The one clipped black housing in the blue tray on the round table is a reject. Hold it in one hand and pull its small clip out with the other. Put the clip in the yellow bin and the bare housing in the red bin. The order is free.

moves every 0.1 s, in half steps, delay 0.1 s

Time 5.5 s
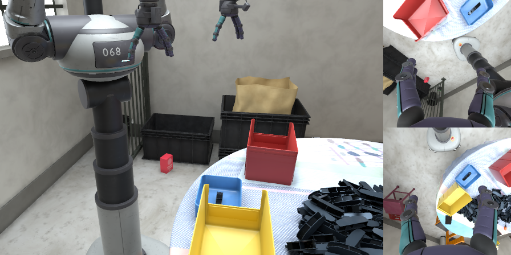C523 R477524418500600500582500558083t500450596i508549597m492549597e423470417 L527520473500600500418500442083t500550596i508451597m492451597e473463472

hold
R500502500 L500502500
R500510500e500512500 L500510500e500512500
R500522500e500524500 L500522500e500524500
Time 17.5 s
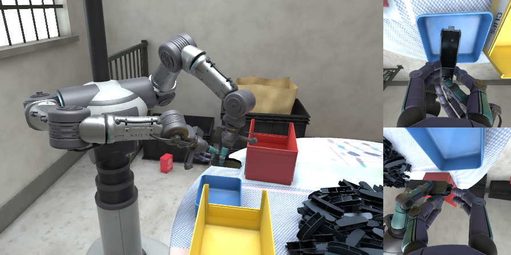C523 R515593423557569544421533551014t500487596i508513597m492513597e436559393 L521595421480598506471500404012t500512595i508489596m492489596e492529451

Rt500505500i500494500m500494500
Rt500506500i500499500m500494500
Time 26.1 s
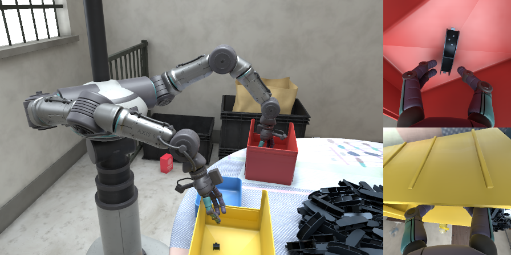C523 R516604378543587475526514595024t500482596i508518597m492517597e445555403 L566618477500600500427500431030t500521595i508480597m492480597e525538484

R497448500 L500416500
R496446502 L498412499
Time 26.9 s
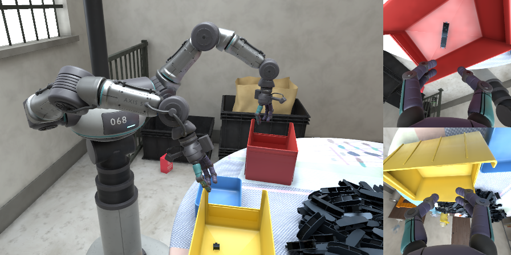C523 R509585382543587475526514595024t500482596i508517597m492517597e436541402 L560586478500600500427500431030t500521595i508480597m492480597e510520487

R489494504 L485490503
R496498502
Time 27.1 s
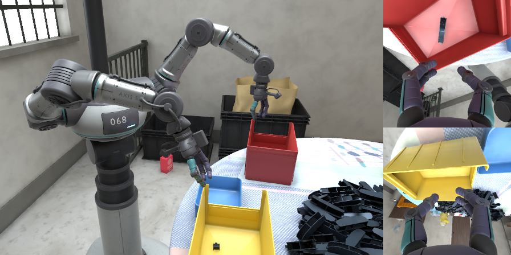C523 R507584383543587475526514595024t500482596i508517597m492517597e434538402 L556584478500600500427500431030t500521595i508480597m492480597e506518488

hold
hold
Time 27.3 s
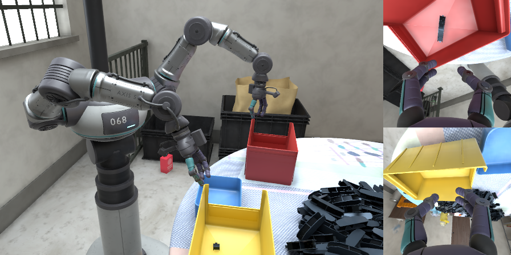C523 R507584383543587475526514595024t500482596i508517597m492517597e434537402 L556583479500600500427500431030t500521595i508480597m492480597e506518488

hold
hold
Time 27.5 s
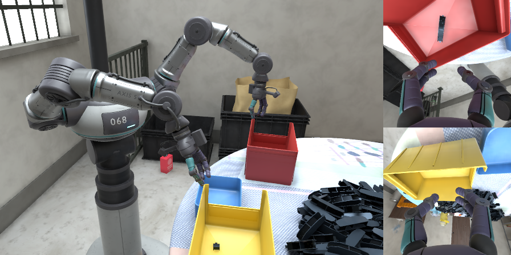C523 R507584383543587475526514595024t500482596i508517597m492517597e434538402 L556583479500600500427500431030t500521595i508480597m492480597e506518488

hold
hold
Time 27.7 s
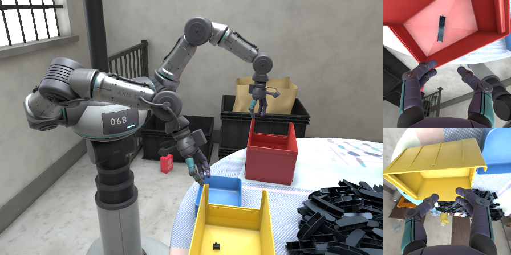C523 R507584383543587475526514595024t500482596i508517597m492517597e434538402 L556583479500600500427500431030t500521595i508480597m492480597e506518488

hold
hold
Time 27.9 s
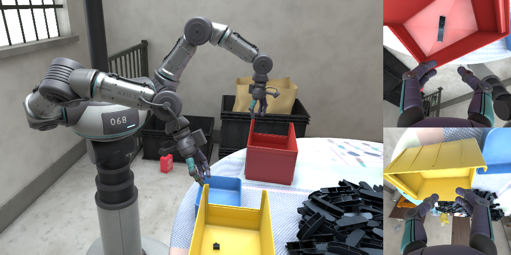C523 R507584383543587475526514595024t500482596i508517597m492517597e434538402 L556584479500600500427500431030t500521595i508480597m492480597e506518488

done
